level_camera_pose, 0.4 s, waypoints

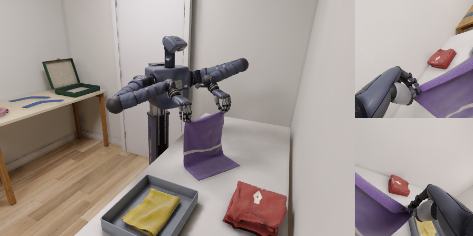R 65 441 1126, 19 94 -28, 52 -34 -78, 0, tips 14 40 125, 22 49 125, 9 51 127, -12 47 122, -28 49 109. L 274 442 1264, 19 94 -28, -52 34 78, 0, tips 21 -44 122, 23 -60 126, 4 -54 124, -13 -52 122, -28 -53 109. Base. Camera 742, 1 36 93, 100 -2 0
R516610531519594472552466422000t500500500i500500500m500500500r500500500l500500500 L568611566519594472448534578000t500500500i500500500m500500500r500500500l500500500 B500500500

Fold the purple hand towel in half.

R511620539512598482554478419000t504532483i497483492m496488493 L563620574513597482446522581000t499479489i497520492m501504497
